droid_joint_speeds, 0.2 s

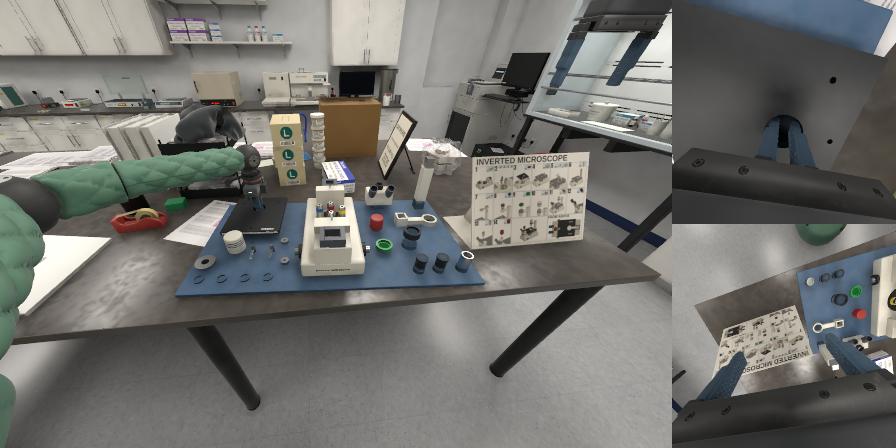R joints -14 128 27 93 127 -95 19, 678 -528 1377, 0 0 -100, 0 100 0, 110. L joints 92 42 -98 83 92 -83 -48, 906 280 927, 0 0 -100, 100 2 0, 15. Torso joints 642. Base. Head -1 36. Camera 150 -4 1415, 80 -2 -60, -3 -100 0

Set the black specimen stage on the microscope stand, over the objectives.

[0.00, 0.00, 0.00, 0.00, 0.00, 0.00, 0.00, 0.00, 0.01, 0.00, 0.00, -0.01, 0.02, -0.03, 0.00, 0.62, 0.000, 0.000, 0.000, 0.00, 0.00, 0.00]
